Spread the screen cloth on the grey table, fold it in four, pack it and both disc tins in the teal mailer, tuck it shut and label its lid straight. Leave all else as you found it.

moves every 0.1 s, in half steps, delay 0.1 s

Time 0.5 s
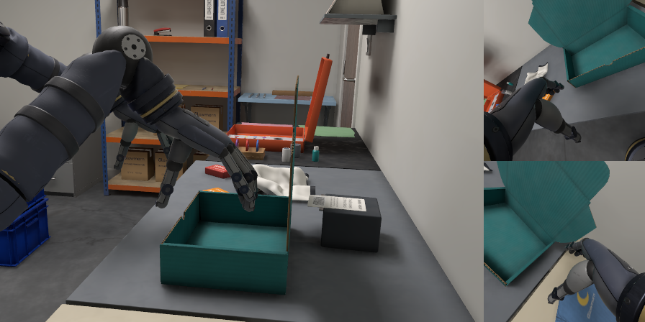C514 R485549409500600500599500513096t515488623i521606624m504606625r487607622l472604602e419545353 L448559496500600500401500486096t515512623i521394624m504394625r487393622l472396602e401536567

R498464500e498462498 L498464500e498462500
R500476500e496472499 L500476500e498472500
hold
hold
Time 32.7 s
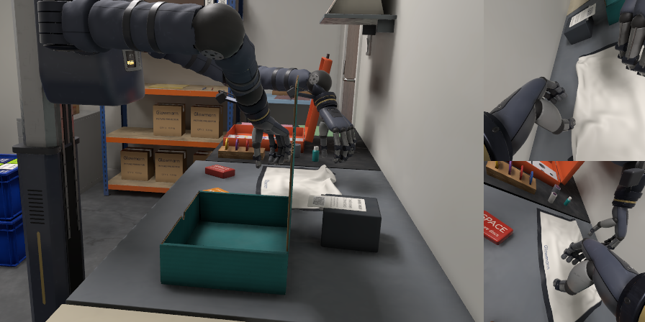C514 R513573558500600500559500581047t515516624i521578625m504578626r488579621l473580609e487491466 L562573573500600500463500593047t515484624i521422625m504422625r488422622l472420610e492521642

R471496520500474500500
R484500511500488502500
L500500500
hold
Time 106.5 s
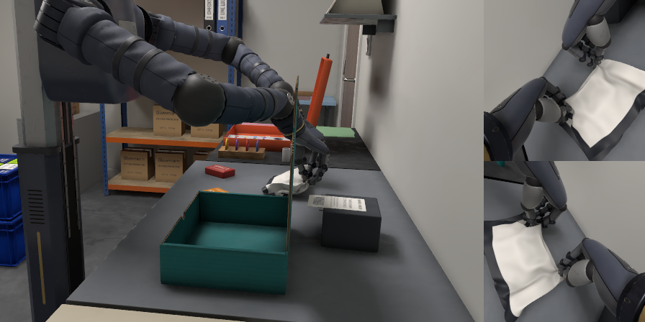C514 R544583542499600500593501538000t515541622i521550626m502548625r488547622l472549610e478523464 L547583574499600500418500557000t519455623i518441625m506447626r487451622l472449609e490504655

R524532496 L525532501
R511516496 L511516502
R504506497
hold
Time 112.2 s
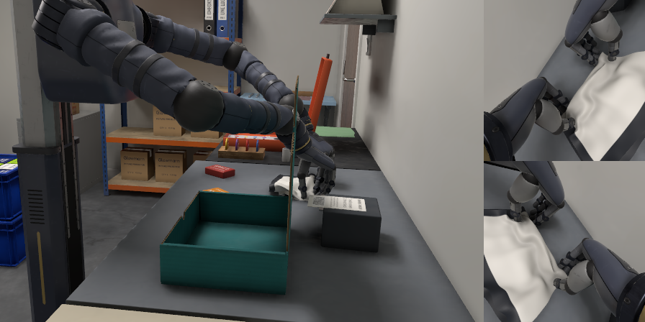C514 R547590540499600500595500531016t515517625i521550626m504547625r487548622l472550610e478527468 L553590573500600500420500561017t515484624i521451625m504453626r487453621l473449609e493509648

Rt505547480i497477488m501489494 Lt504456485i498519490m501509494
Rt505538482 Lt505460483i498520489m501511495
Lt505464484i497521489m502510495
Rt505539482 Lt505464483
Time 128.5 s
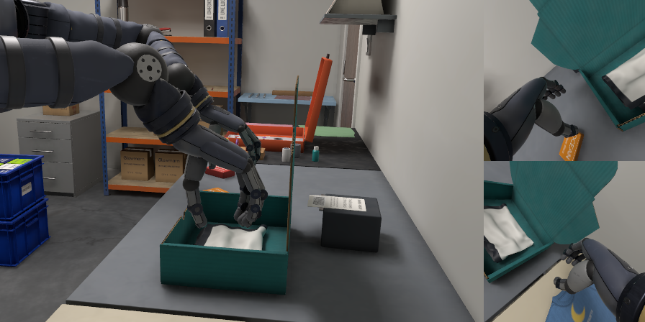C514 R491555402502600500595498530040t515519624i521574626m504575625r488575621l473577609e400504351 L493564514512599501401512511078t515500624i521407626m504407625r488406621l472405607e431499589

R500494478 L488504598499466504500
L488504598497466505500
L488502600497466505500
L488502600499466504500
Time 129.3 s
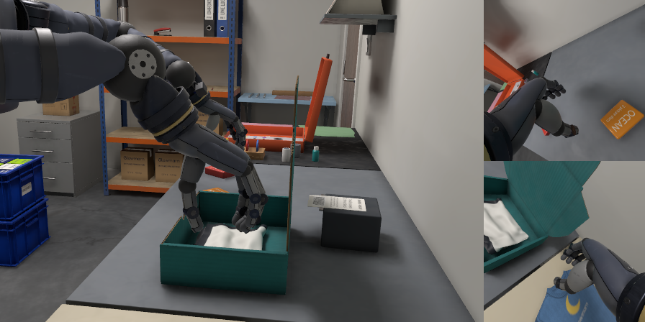C514 R490554396500600500596500529040t515519624i521574626m504575625r488575621l473577609e397503349 L488565559505600502409505458078t515500624i521407626m504407625r488406621l472405607e410496605

L488504600499466504500
L488504598496466503500
L486510590497468505500
L490516577498472502500
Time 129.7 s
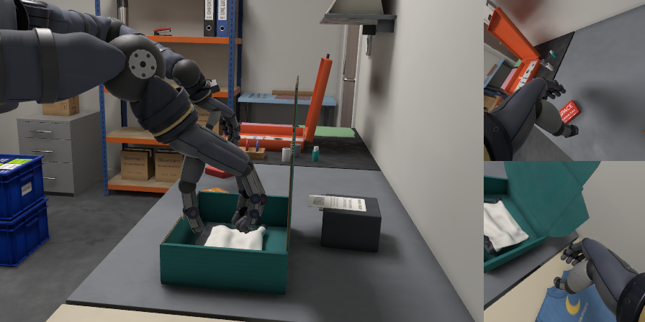C514 R490554396500600500596500529040t515519624i521574626m504575625r488575621l473577609e397503349 L485566581502600500423502436078t515500624i521407626m504407625r488406621l472405607e402494609

L495528548500482502500
L499534516
L500520500
L500506498
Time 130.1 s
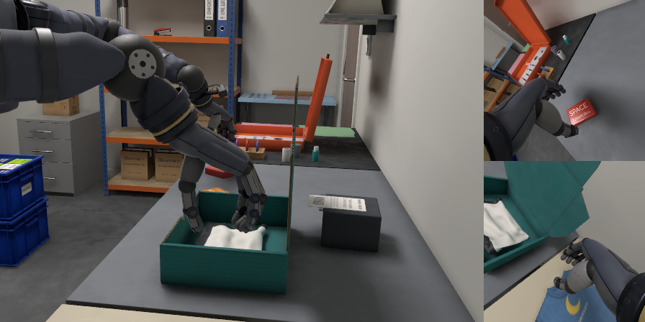C514 R490554396500600500596500529040t515519624i521574626m504575625r488575621l473577609e397503349 L484572592499600500433499426078t515500624i521407626m504407625r488406621l472405607e400495609

hold
hold
L500530500500496500500
L502560500500492500500
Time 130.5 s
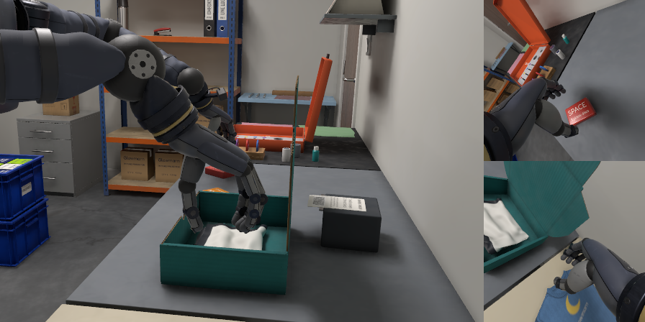C514 R490554396500600500596500529040t515519624i521574626m504575625r488575621l473577609e397503349 L484573592500600500433500425078t515500624i521407626m504407625r488406621l472405607e402495609

L502562498500492500500
L500552500
L500544500
L500536500
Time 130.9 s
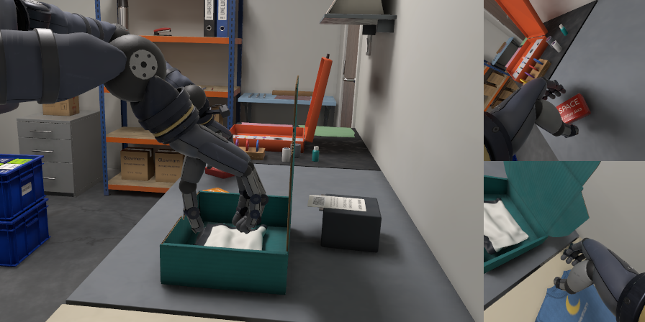C514 R491554396500600500596500529040t515519624i521574626m504575625r488575621l473577609e397503349 L484585592499600500437500423078t515500624i521407626m504407625r488406621l472405607e406498607

L500520498
L500506500
hold
hold
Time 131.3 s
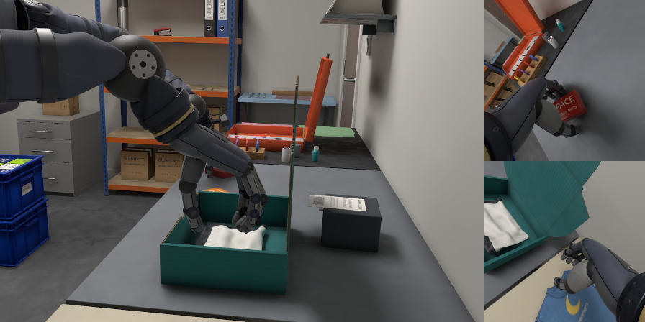C514 R490554396500600500596500529040t515519624i521574626m504575625r488575621l473577609e397503349 L484590592500600500437500423078t515500624i521407626m504407625r488406621l472405607e407500606

Lt500496500i500502499m500504500r500505500l501509502
Lt500495500i500503499m500505500r500506500l501511502
Lt500495500i500504500m500505500r500506500l500509501
Lt500495500i500506500m500505500r500505500l500506500
Lt500495500i500506500m500505500r500505500l500505500
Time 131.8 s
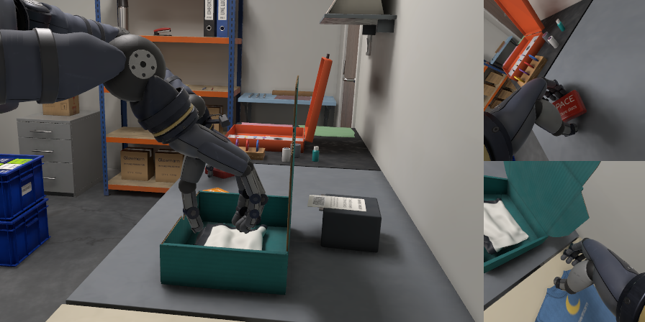C514 R490554396500600500596500529040t515519624i521574626m504575625r488575621l473577609e397503349 L484590592500600500437500423068t515495624i521411625m504412625r488413621l473417609e407500606

Lt500495500i500505500m500505500r500505500l500506500
Lt500495500i500506500m500505500r500505500l500506500
Lt500495500i500505500m500505500r500505500l500506500
Lt500496500i500505500m500505500r500505500l500506500
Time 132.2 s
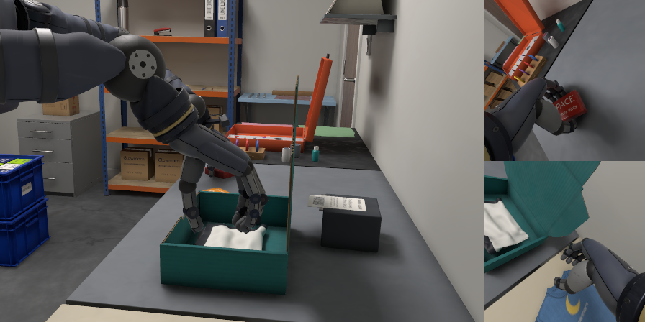C514 R490554396500600500596500529040t515519624i521574626m504575625r488575621l473577609e397503349 L484590592500600500437500423055t515489624i521419625m504418625r488419621l473424609e407500606

Lt500496500i500505500m500505500r500505500l500502500
Lt500501500i500505500m500505500r500505500l500499500
Li500505500m500505500r500499500
Lt500494500i500501500m500499500r499500500l500499500
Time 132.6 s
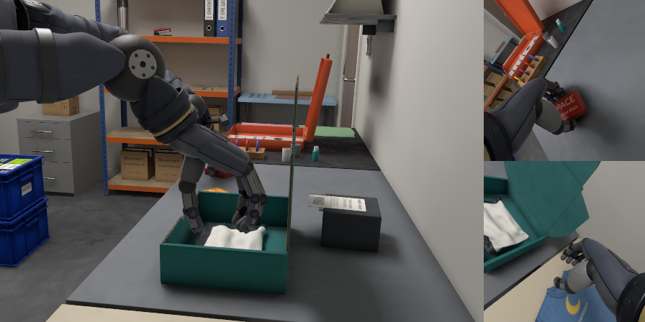C514 R490554396500600500596500529040t515519624i521574626m504575625r488575621l473577609e397503349 L484590592500600500437500423050t515488624i521423625m504423625r488424621l472427609e407500606

Lt500485499i500502500m500499500r500501500
Lt501479497i500505499m500501499l500501500
Li500508499m500505499
Lt500482497i500511498m500508498r500503500
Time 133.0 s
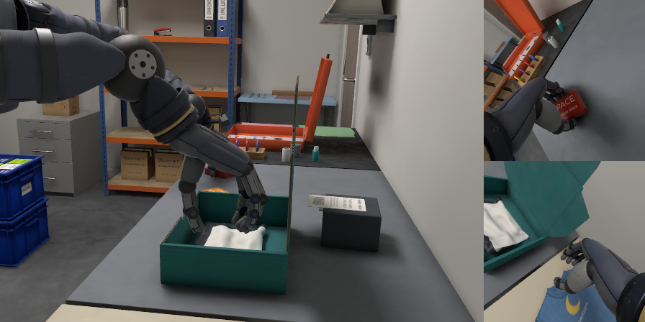C514 R490554396500600500596500529040t515519624i521574626m504575625r488575621l473577609e397503349 L484590592500600500437500423047t516485624i521423625m504422625r487423622l472426609e407500606

Li500512498l501502500
hold
Lm500506499r500503499
hold
L500494500
L500468500
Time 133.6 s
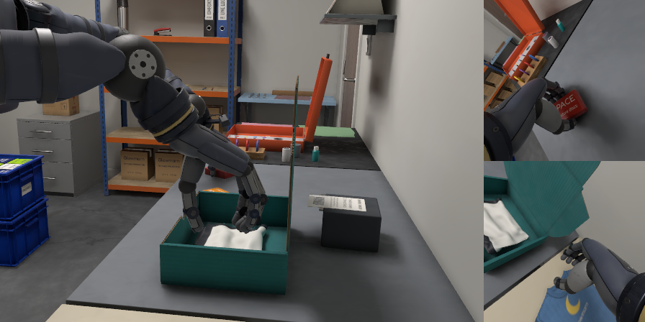C514 R490554396500600500596500529040t515519624i521574626m504575625r488575621l473577609e397503349 L484590592500600500437500423047t516485624i521424625m504423625r487424621l473427609e407500606

L500438500e482472512
L500416498
L500406490500502500500
L504420465500508500500
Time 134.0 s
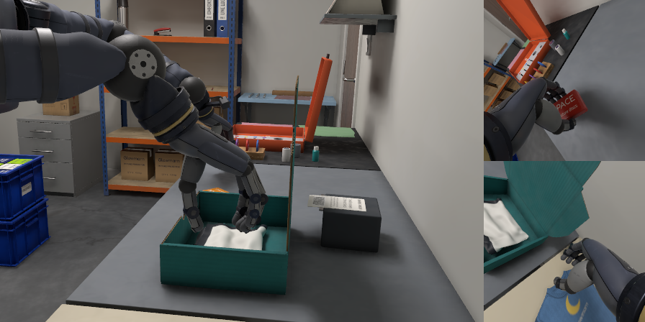C514 R490554396500600500596500529040t515519624i521574626m504575625r488575621l473577609e397503349 L484575591500600500437500423047t516485624i521424625m504423625r487424621l473427609e404496608

L510440435500516500500
L516468412500522500500
L516490401500526502500
L516496399500526502500
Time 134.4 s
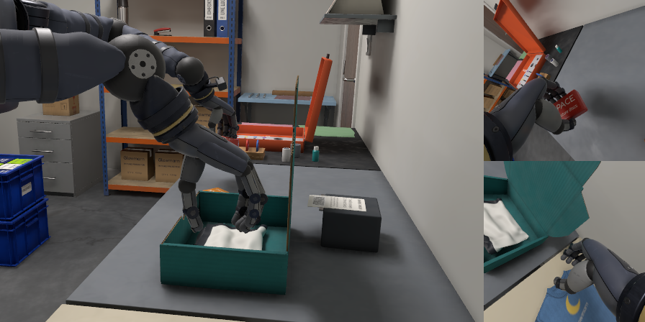C514 R490554396500600500596500529040t515519624i521574626m504575625r488575621l473577609e397503349 L486565576500600500427500432047t516485624i521424625m504423625r487424621l473427609e405494607

L514498400500524500500t498481497m501506499l500501500e550504474
L514498400500524498500e553502470
L516496399498526500500e555502465
L516498399498526500500
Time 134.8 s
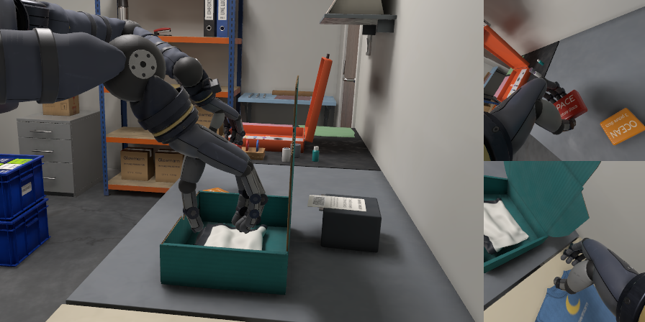C514 R490554396500600500596500529040t515519624i521574626m504575625r488575621l473577609e397503349 L490564553500600500415500447047t515486624i521424625m504423625r487423621l472427609e416495601

L516498399500524500500
L514498400500524500500
L514496400500526500500
L516496399498526500500e551500448
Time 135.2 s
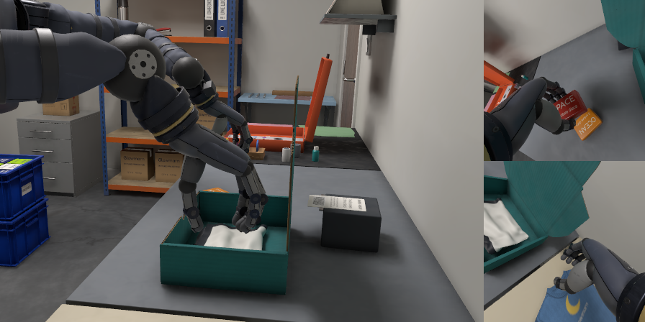C514 R490554396500600500596500529040t515519624i521574626m504575625r488575621l473577609e397503349 L493563528500600501406500467047t515486624i521424625m504423625r487423621l472427609e431498589

L516498399498524500500
L516496399500524498500
L514496400500526498500
L514496400500526500500e541502435
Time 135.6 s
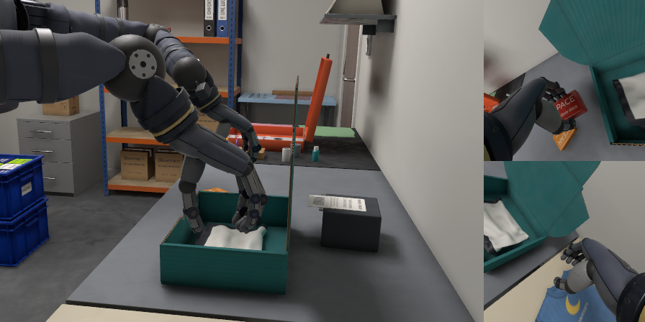C514 R490554396500600500596500529040t515519624i521574626m504575625r488575621l473577609e397503349 L496563505500600500401500486047t515486624i521424625m504423625r487423621l472427609e442499576

L512500400500526500500e540500429
L510504400500524500500e533504435
L508510401498524498500e529510429
L505528409498522498500
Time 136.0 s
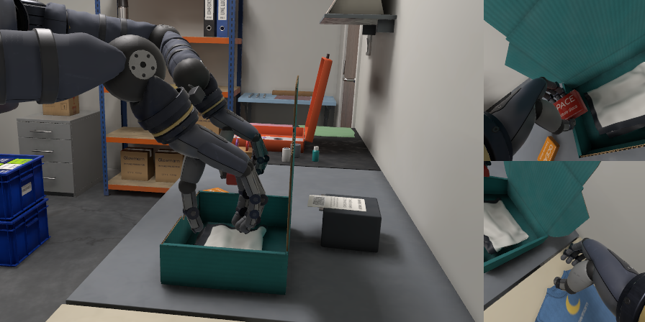C514 R490554396500600500596500529040t515519624i521574626m504575625r488575621l473577609e397503349 L498564485500600500400499503047t515486624i521424625m504423625r487423621l472427609e448499564

L502550426500520500500
L504570457500512500500t500481497i499510498r501503500
L505582485
L502568500e495534487
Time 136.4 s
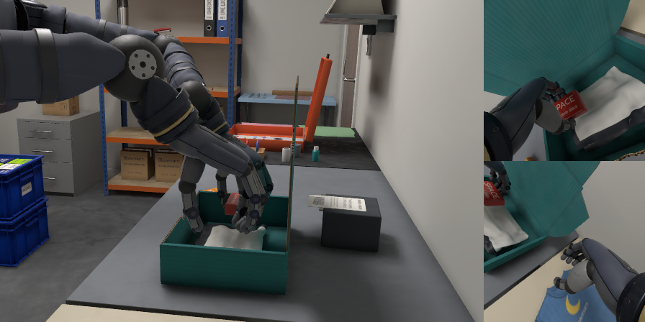C514 R490554396500600500596500529040t515519624i521574626m504575625r488575621l473577609e397503349 L499576471499600501401499515047t515486624i521424625m504423625r487423622l472427609e451506551

L501546504e497520493
L500534502e497516494
L498530502
L500516500t501480497
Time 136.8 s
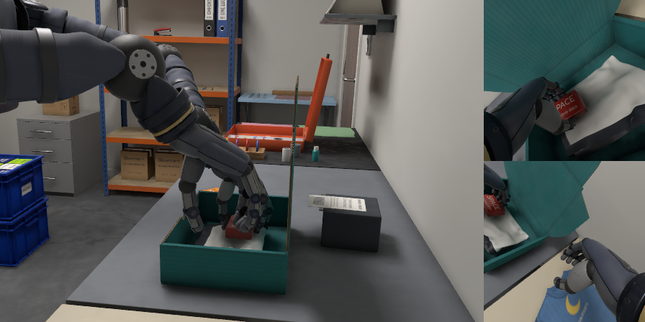C514 R490554396500600500596500529040t515519624i521574626m504575625r488575621l473577609e397503349 L500587472500600500401500515047t515486624i521424625m504423625r488423622l472427609e450512548

L500504500
hold
hold
Lt500483498i500508499m500504499r500501500l500499501
L500498500t500495500i500498501m500496500r500494500l500492501
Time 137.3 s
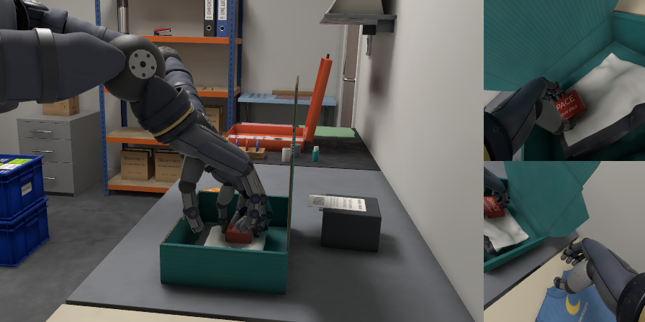C514 R490554396500600500596500529040t515519624i521574626m504575625r488575621l473577609e397503349 L500588472500600500401500515047t516486624i521424625m504423625r488423622l472427609e450513548

L500496500t499509500i500487501m500487500r500490501l498482499
Lt499514500i500484500m500486500r500490500l500481497
L500496502t500516500i500486499m500488500r500488499l501488497
L500490500t500508499i500494499r500492499
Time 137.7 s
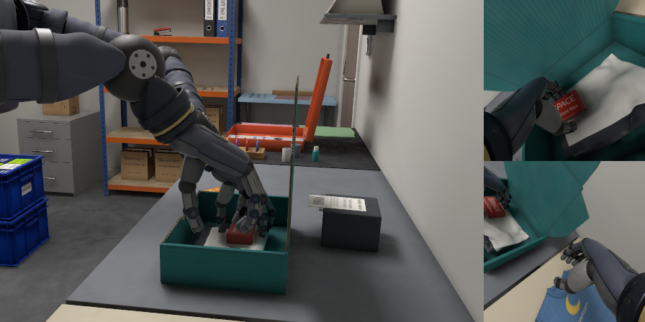C514 R490554396500600500596500529040t515519624i521574626m504575625r488575621l473577609e397503349 L500587472500600500401500515074t515498625i521408626m504409626r488411622l472407608e450512548

L500468500l501498500
L500444500i500501500
L499422504e507456515
L496410509500498500500e506450519
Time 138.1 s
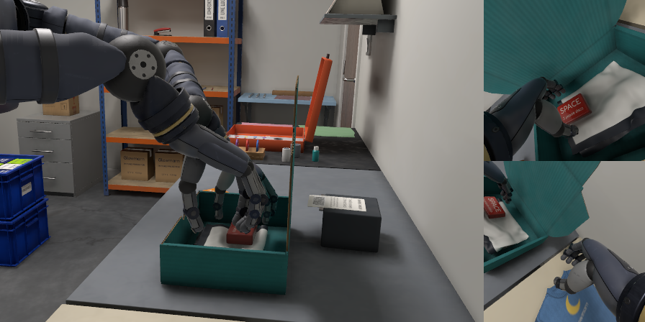C514 R490554396500600500596500529040t515519624i521574626m504575625r488575621l473577609e397503349 L500576472500600500401500515078t515500624i521407625m504406626r488406621l472405607e451506551

L490424534500488500500e498456535
L484448564500474500500
L479476585500468500500
L477496594500464502500
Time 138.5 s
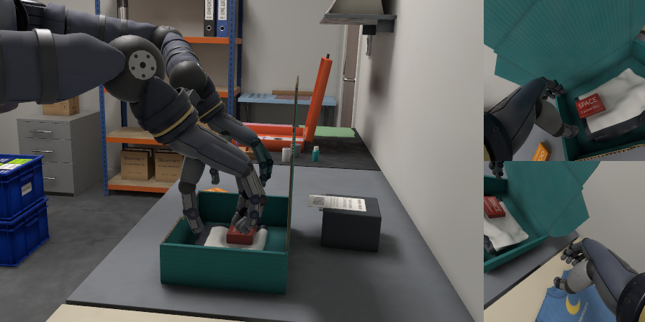C514 R490554396500600500596500529040t515519624i521574626m504575625r488575621l473577609e397503349 L497563484501600500400501498078t515500624i521407625m504406626r488406621l473405607e449500561

L477506596500462502500
L477508596500464500500e470498558
L475508594500464502500e470496555
L475506594502464502500e467498553
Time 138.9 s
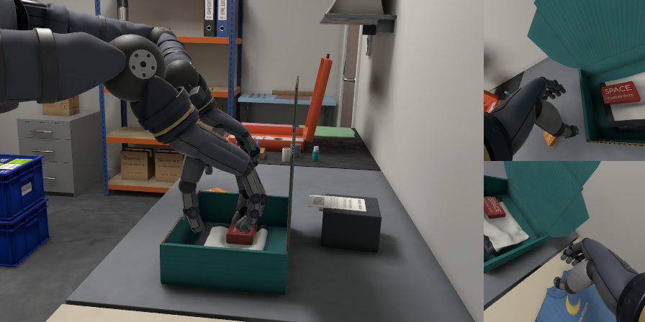C514 R490554396500600500596500529040t515519624i521574626m504575625r488575621l473577609e397503349 L492564503501600499404500474078t515500624i521407625m504406626r488406621l473405607e444500571

L475508596502464502500e465498551
L477508594500464500500
L479514585500466500500
L481520573500470502500
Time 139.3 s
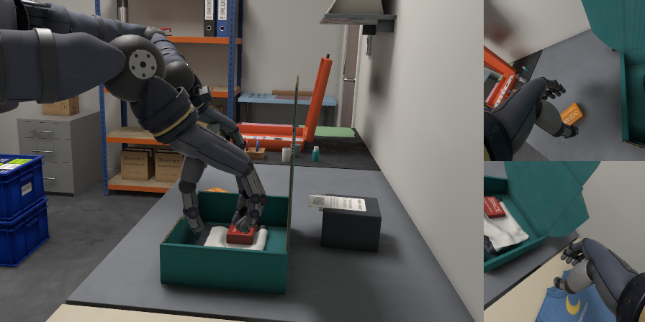C514 R490554396500600500596500529040t515519624i521574626m504575625r488575621l473577609e397503349 L487567526500600500416500445078t515500624i521407625m504406626r488406621l473405607e434501585

L488530543500482502500
L497532515
L500522502502500500500
hold
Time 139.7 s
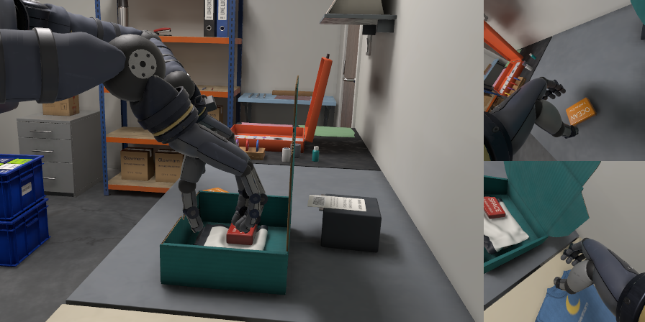C514 R490554396500600500596500529040t515519624i521574626m504575625r488575621l473577609e397503349 L485572532500600500421500439078t515500624i521407625m504406626r488406621l473405607e432503588

hold
hold
L500530500500502500500
L502560500500504500500e504518491
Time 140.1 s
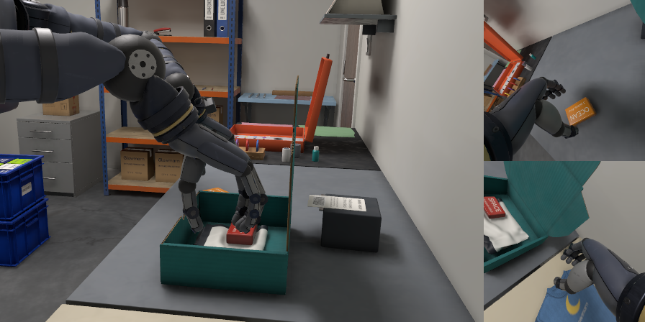C514 R490554396500600500596500529040t515519624i521574626m504575625r488575621l473577609e397503349 L485575532500600500420500439078t515500624i521407625m504406626r488406621l473405607e432504587

L502564500
L502552500
L498542500
L498536498
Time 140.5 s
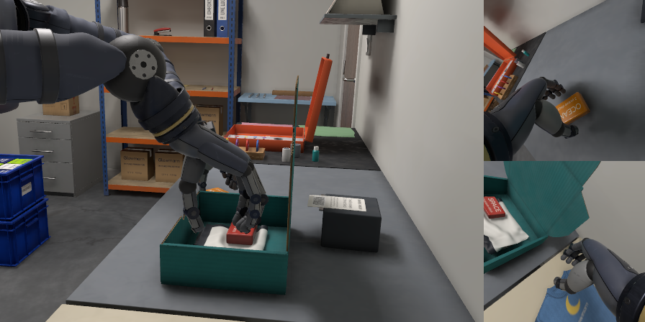C514 R491554396500600500596500529040t515519624i521574626m504575625r488575621l473577609e397503349 L486586532500600500420500440078t515500624i521407625m504406626r488406621l473405607e433508585

L500520500
L500506500
hold
hold
Lt500493501i500505500m500505500r500505500l500511502
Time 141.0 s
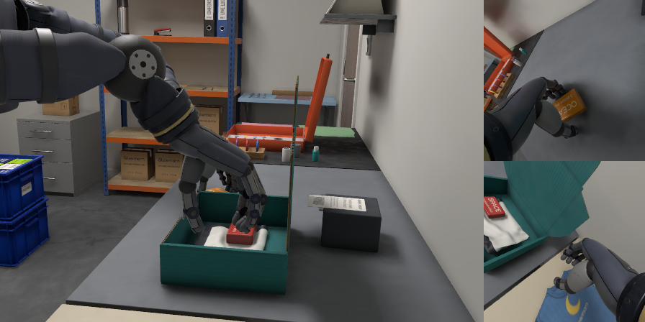C514 R490554396500600500596500529040t515519624i521574626m504575625r488575621l473577609e397503349 L485590532500600500420500440078t515500624i521407625m504406626r488406621l473405607e433510584

hold
Lt500494500i500505500m500505500r500505500l500509501
Lt500496500i500505500m500505500r500505500l500506500
Lt500497500i500505500m500505500r500505500l500505500
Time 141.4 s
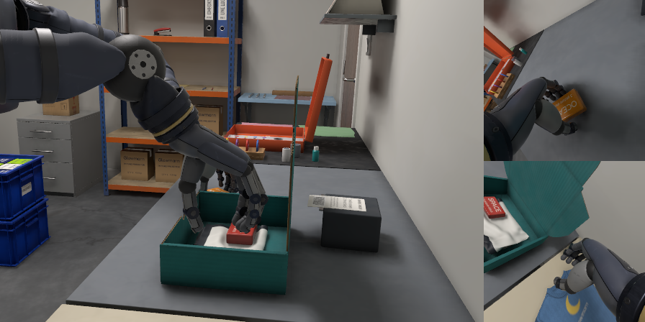C514 R490554396500600500596500529040t515519624i521574626m504575625r488575621l473577609e397503349 L485590532500600500420500440065t515493624i521413625m504413626r488413621l473418609e433510584

Lt500496500i500505500m500505500r500505500l500505500
Lt500496500i500505500m500505500r500505500l500506500
Lt500496500i500505500m500505500r500505500l500505500
Lt500496500i500505500m500505500r500505500l500505500
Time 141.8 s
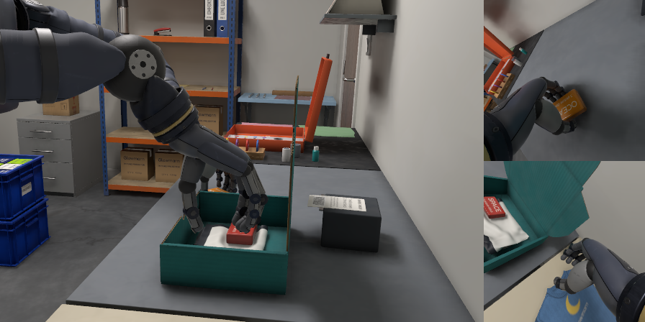C514 R490554396500600500596500529040t515519624i521574626m504575625r488575621l473577609e397503349 L485590532500600500420500440054t515488624i521420625m504419626r488419621l472425609e433510584

Lt500496500i500505500m500506500r500505500l500505500
Lt500501500i500505500m500506500r500505500l500505500
Li500499500m500506500r500505500l500499500
Lt500494500i500501500m500500499r500505500
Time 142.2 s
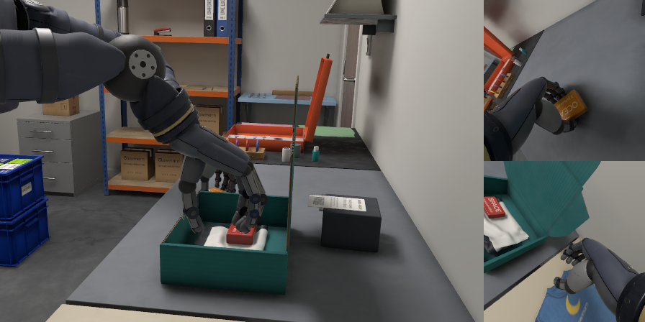C514 R490554396500600500596500529040t515519624i521574626m504575625r488575621l473577609e397503349 L485590532500600500420500440050t515489625i521424625m504425626r488425621l472429609e433510584

Lt500485498i500505499m500500499r500503500
Lt501479497i500509499m500502499
Lm500504499
Lt500481497i500511498m500506499r500503499l500501500
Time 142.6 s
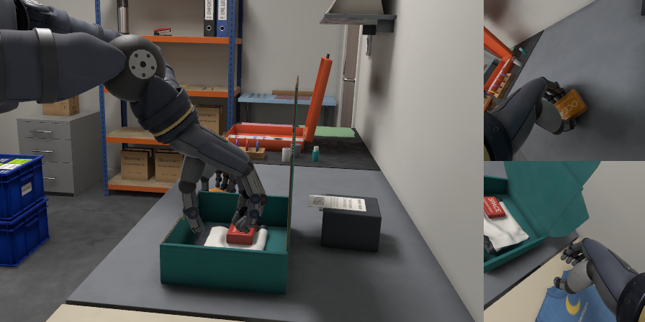C514 R490554396500600500596500529040t515519624i521574626m504575625r488575621l473577609e397503349 L485590532500600500420500440047t516486624i521423625m504424625r487426622l472427609e433510584

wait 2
L500468500l500501500
L500436500e498468513
L500412498e499458514
L500406490500502500500e500462510
